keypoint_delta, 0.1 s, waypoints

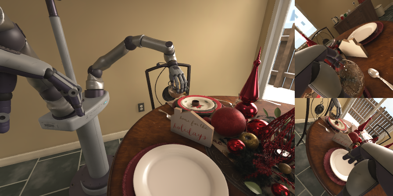R -219 131 249, 0 100 -1, 83 1 55, 106, tips 16 -12 136, 28 115 137, 5 116 138, -18 116 134. L 158 293 797, 5 97 -24, -19 24 95, 95, tips 16 6 137, 27 -106 138, 5 -107 138, -16 -101 134. Camera 439, -2 39 92, 100 6 0

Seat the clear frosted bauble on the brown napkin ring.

R500500500500499500501500499t500500500i500500500 L586506521490496480559503540t500490502i499507501m500504500r500501500
